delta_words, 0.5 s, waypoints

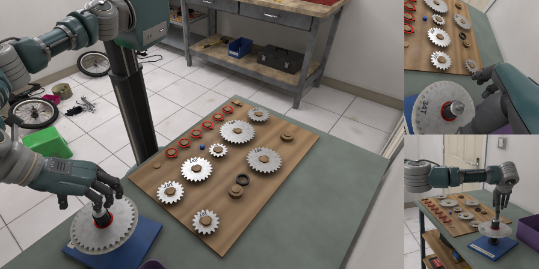R -253 465 325, 2 100 1, 96 -3 27, 96, tips 15 -10 124, 22 104 125, 5 103 126, -13 79 122, -25 63 107. Base. Camera 653, -2 67 74, 100 4 0

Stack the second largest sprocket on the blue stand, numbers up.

R right 11 away 10 close 10t500511501i500492501m499495499r501517499l497529502 B500500500
